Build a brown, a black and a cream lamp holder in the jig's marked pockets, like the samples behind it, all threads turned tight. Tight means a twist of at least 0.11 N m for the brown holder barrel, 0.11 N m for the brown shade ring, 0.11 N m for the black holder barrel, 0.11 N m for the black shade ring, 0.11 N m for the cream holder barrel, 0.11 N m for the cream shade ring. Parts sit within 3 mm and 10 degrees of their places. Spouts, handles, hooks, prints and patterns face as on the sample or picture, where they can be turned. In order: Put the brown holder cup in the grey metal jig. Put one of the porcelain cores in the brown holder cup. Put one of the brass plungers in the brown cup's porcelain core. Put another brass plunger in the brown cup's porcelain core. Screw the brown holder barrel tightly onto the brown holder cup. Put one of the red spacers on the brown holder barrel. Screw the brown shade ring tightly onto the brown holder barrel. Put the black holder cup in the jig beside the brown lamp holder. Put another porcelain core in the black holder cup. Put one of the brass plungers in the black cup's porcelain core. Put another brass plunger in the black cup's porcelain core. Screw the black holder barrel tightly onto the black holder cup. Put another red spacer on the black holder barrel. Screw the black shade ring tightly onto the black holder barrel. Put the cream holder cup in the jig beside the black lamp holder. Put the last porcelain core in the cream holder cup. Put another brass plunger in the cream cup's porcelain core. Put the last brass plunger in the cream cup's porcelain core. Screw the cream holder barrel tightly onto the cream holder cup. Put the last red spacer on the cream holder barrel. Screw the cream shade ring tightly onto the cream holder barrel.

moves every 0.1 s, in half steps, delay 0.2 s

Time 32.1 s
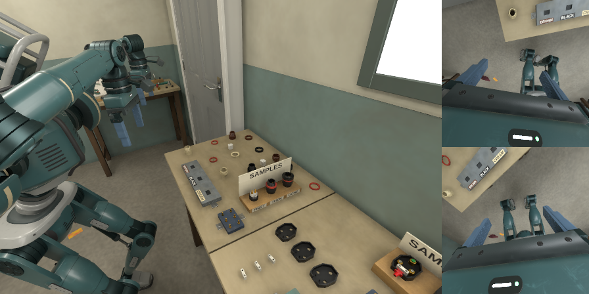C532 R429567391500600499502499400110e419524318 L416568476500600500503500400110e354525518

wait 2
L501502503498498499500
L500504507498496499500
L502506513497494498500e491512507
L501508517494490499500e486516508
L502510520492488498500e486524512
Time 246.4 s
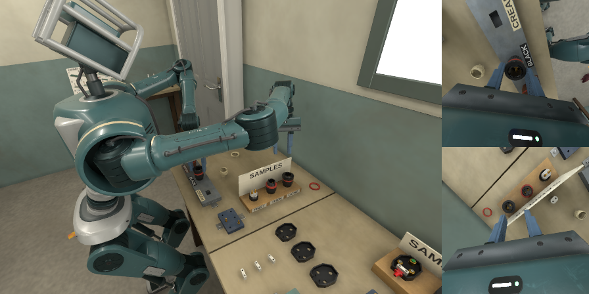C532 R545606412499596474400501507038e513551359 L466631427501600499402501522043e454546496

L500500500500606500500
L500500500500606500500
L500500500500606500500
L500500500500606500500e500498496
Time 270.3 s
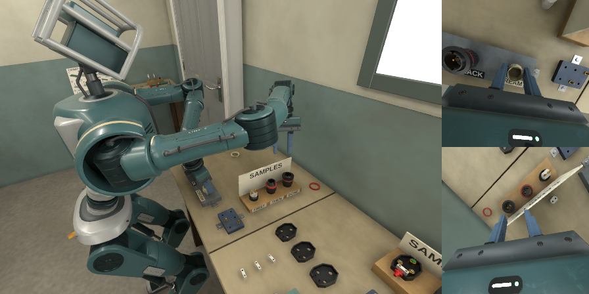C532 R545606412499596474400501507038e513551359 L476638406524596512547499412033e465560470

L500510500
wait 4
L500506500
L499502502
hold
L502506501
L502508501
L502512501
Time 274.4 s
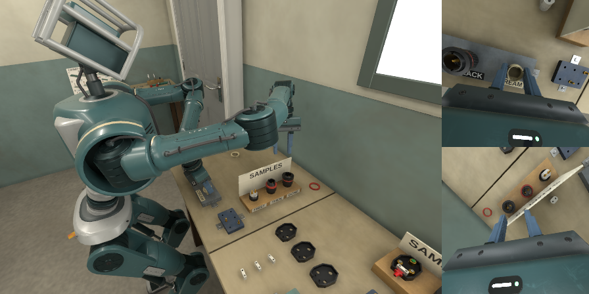C532 R545606412499596474400501507038e513551359 L476638406528595513546499411033e466560469

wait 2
L498504499
L498508499
L498512499
L498516499
L500500500500500500500
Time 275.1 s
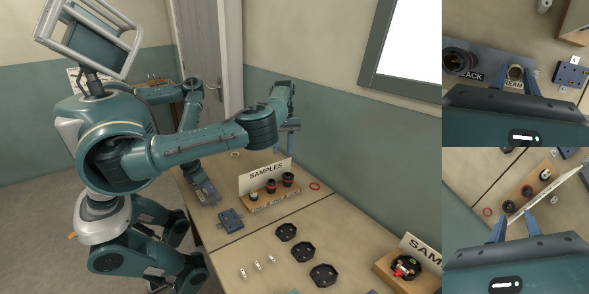C532 R545606412499596474400501507038e513551359 L477638406531594515545499411033e466559468

hold
L498494499499500502500
hold
hold
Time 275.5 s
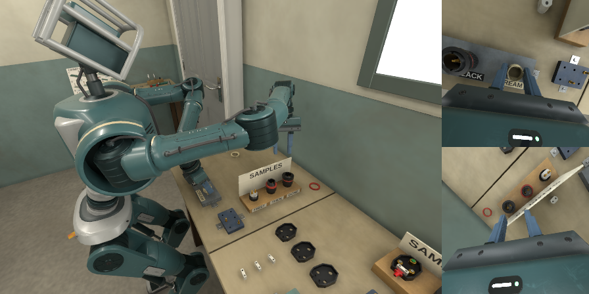C532 R545606412499596474400501507038e513551359 L476638406531594515545499411033e466559468

hold
hold
R500500500
hold
L500504500
L500508500
L500510500
L497512501
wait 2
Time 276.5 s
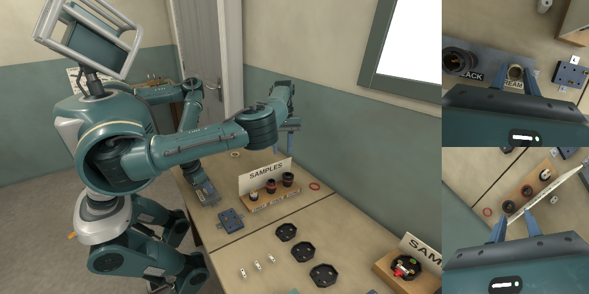C532 R545606412499596474400501507038e513551359 L477638406531594514545498411033e466559468

hold
L498510499
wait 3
L497504501
L497500501
hold
hold
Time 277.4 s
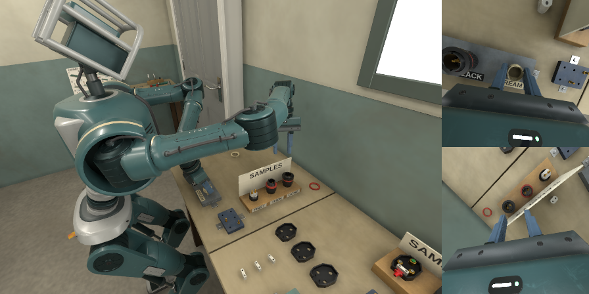C532 R545606412499596474400501507038e513551359 L477638406531594514545498411033e466559468

hold
L500500500
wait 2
L500502500
L500506500
L500510500
L500512500
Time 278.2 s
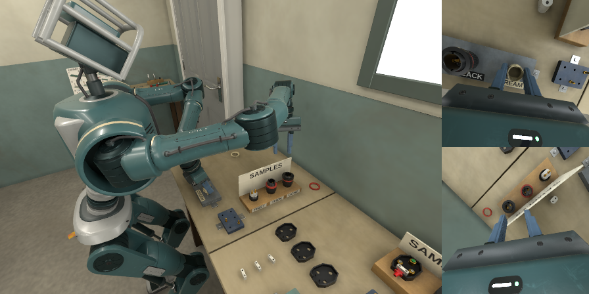C532 R545606412499596474400501507038e513551359 L476638406531594514545499411033e466559468

L500506500
L500504500
L500508500
L500510500
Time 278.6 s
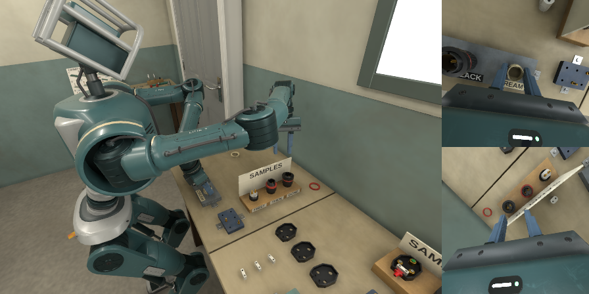C532 R545606412499596474400501507038e513551359 L476640406531594514545499411033e466560468

L500510500
hold
hold
L500500500500500500500
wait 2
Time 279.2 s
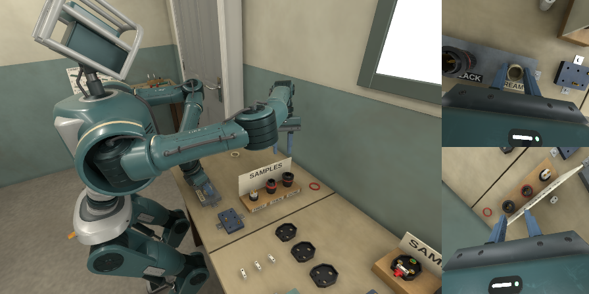C532 R545606412499596474400501507038e513551359 L476640406531594514545499411033e466560467

hold
L500500500500500500512
hold
hold
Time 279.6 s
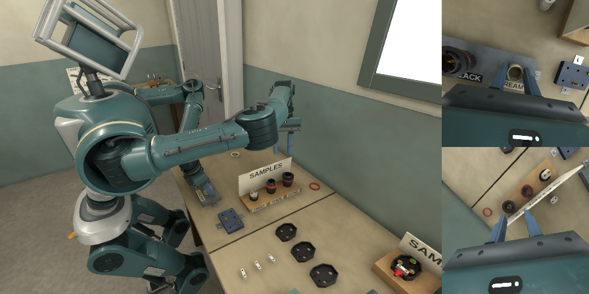C532 R545606412499596474400501507038e513551359 L476640406531594514545499411033e466560467

hold
R494502503500500500505 L500494500500500500511
R477510515 L500478500
R457520526 L499458506499494502500
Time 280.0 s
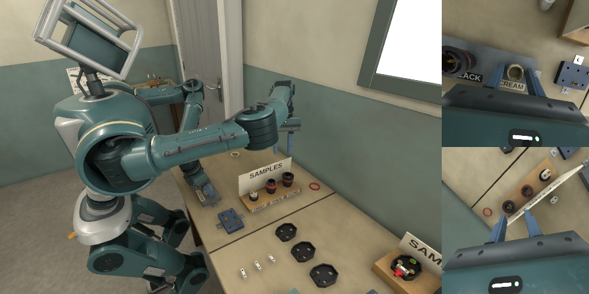C532 R545606412499596474400501507038e513551359 L476640406531594514545499411045e466560467

R435528539 L493436517497482505500
R422536542 L485428533495470509500
R413544533 L475444557495466509500
R412552511499498502500 L469466579495464509500
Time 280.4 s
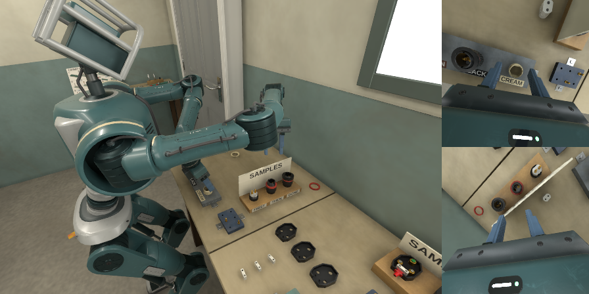C532 R536610418499596474400501506043e513552361 L476631408528595515551498414056e465556471

R424556479 L466488589493464508500
R441562458502500501500 L465502591493464508500
R462566459 L463508590493464508500
R479562473 L463510590493464508500
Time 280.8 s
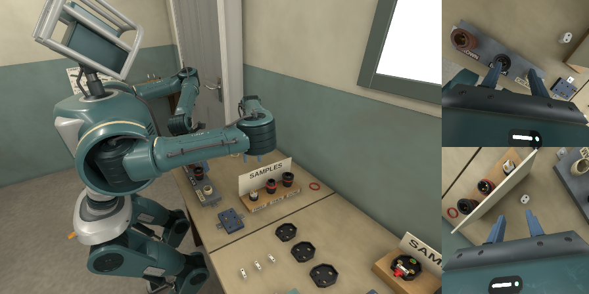C532 R517621420499596473400501505043e514557360 L470623424518597516572498431056e459552488

R489550487 L464510593491464507500
R496532495 L463508590490464506500
R500514500 L464508588491464504500
R500504500 L466508589492464505500
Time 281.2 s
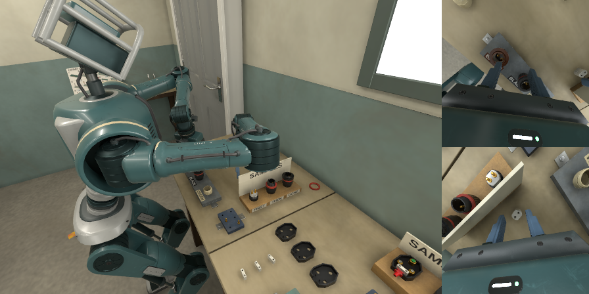C532 R511634413499596474400500506043e515563355 L462625444508599514588499453056e445554509

L466508589491466504500
L466508589491466504500
L466510589492464502500
L470516582491466499500e377508527
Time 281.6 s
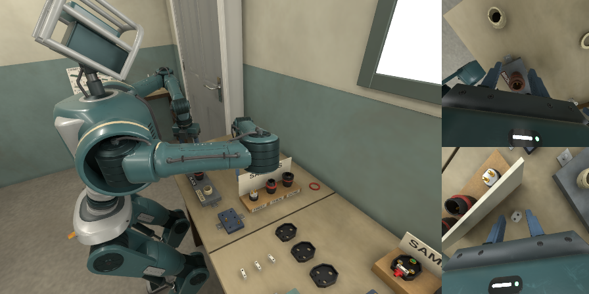C532 R511636413499596474400500506043e515564355 L454626464502600508598499479056e421557527

L475522569493470500500
L481526552495478501500
L489528531497486501500
L495522513498492499500
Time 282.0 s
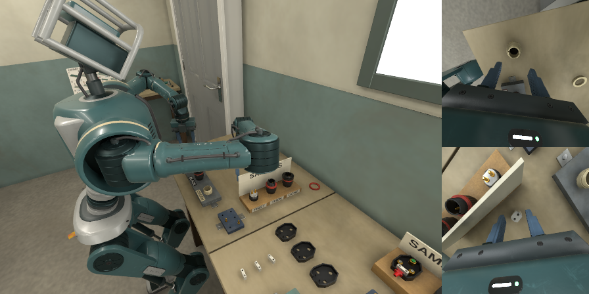C532 R511636413499596474400500506043e515564355 L447630482500600501600500505056e395560534

L500512504
L499504502500498500500
hold
hold
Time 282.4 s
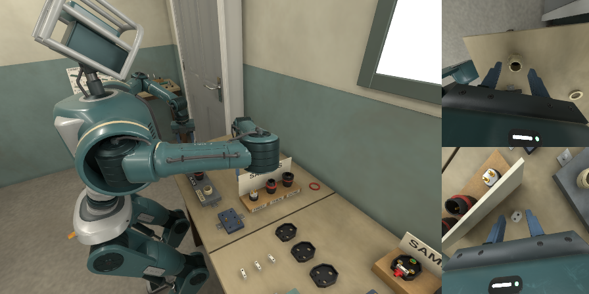C532 R511636413499596474400500506043e515564355 L445635487500600499599500512056e389562534

R500512500499498502500
R500524500
R500524500
R500518500
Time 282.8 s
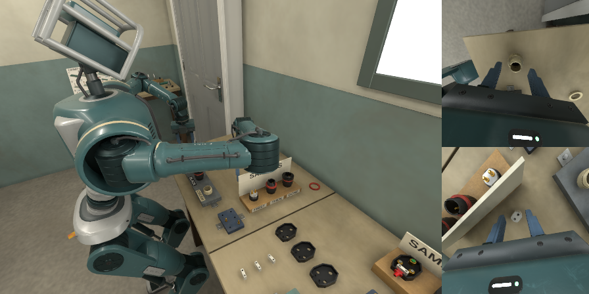C532 R511637413498596473400500505043e514565355 L445635487500600500599500512056e389562534

R500510500
hold
hold
R500500500500500500475
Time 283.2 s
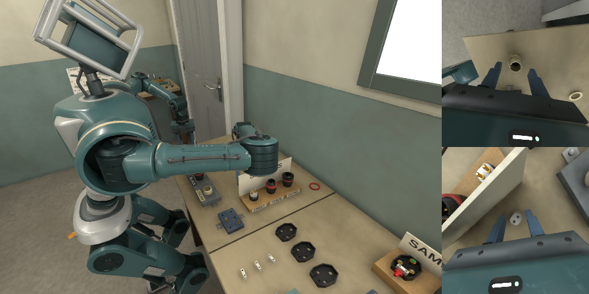C532 R511641413498596473400499505043e514567356 L445635487500600500599500512056e389562534

hold
hold
hold
hold
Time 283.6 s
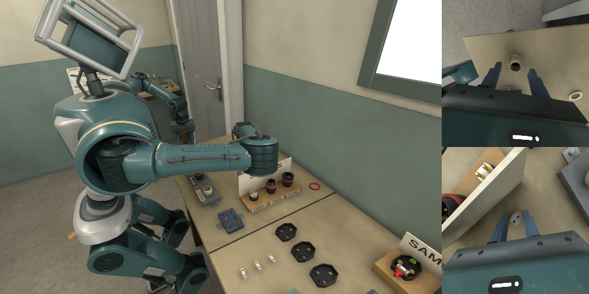C532 R511641413498596473400499505027e514567356 L445635487500600500599500512056e389562534

hold
R500494500500496500500
R500486500500492500504
R497476501500484500500
R492470498500474500500
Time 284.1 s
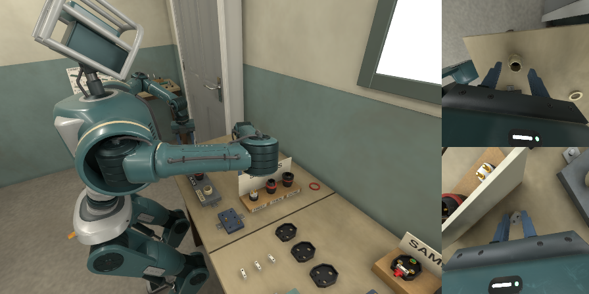C532 R511641413498596473400499504025e514567356 L445635487500600500599500512056e389562534

R487468495500468500500
R481470493500466500500
R474476494500466500500e499476497
R469480493500466500500
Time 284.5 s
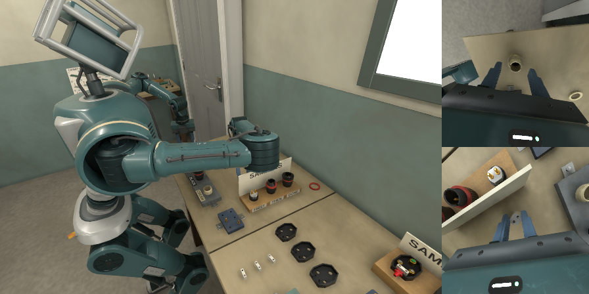C532 R510635413503596474401499486025e515563355 L445635487500600500599500512056e389562534

R466484491499466502500
R466488491499466502500
R466492491500466500500
R466492491500466500500
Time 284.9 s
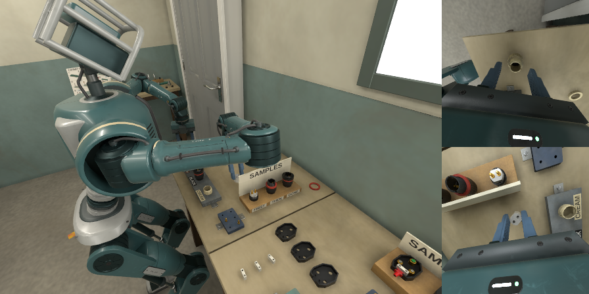C532 R503630411510596475408499460025e514559354 L445635487500600500599500512056e389563534

R466494491500466500500
R465496493500466500500
R463496492499466502500
R463496492499466502500
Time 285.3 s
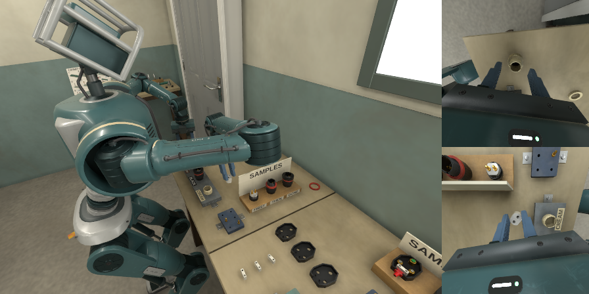C532 R495628409516596479422499437025e514557353 L445635487500600500599500512056e389563534

R465496493500466500500
R463496492500466500500
R463498492500466500500
R465500493500466500500
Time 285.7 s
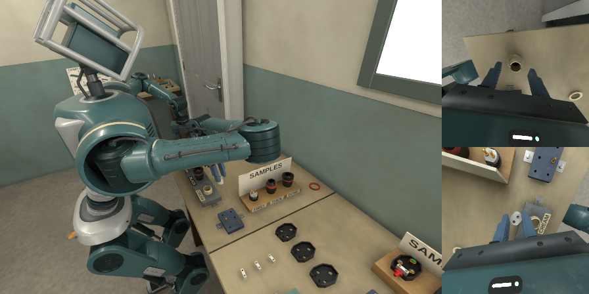C532 R487628407521596484441499419025e514557354 L445635487500600500599500512056e389563534

R469502493500470500500
R473504495500474500500
R477506496499480502500
R486508496499488502500
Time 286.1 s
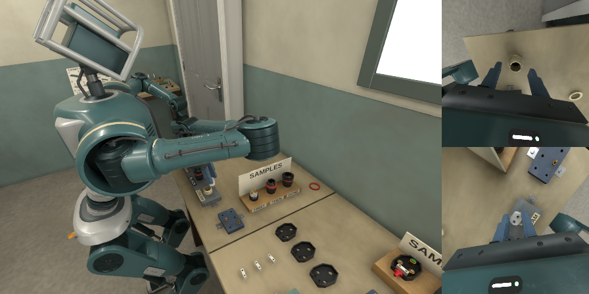C532 R480627406524596490464499407025e514556356 L445635487500600500599500512056e389563534

R492508498
R497504498500498500500
hold
hold
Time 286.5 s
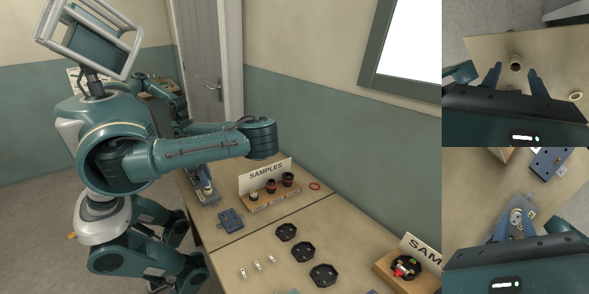C532 R476629405524597492474498404025e514557358 L445635487500600500599500512056e389563534

hold
R499502502
R499504502500502500500
R499508502
R500510500
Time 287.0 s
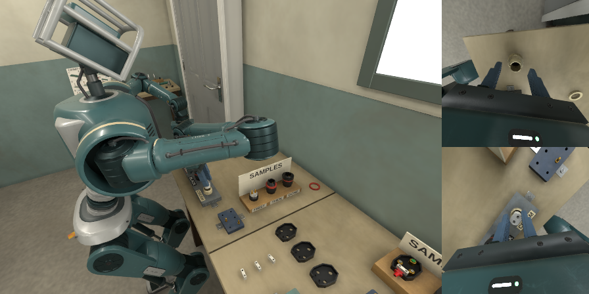C532 R476629405525597492474498403025e514557358 L445635487500600500599500512056e389563534

R500510500
R500510500
R500510500
R500510500
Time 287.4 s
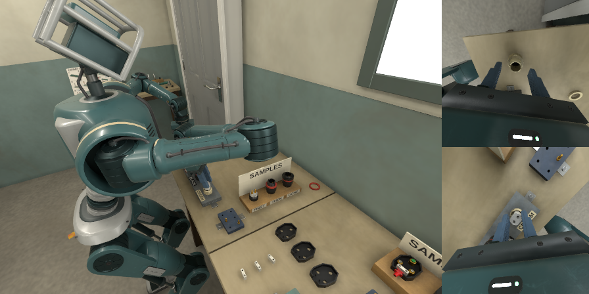C532 R476631405524597492474498404025e514559359 L445635487500600500599500512056e389563534

R500510500
R500510500
R500510500
R500508500
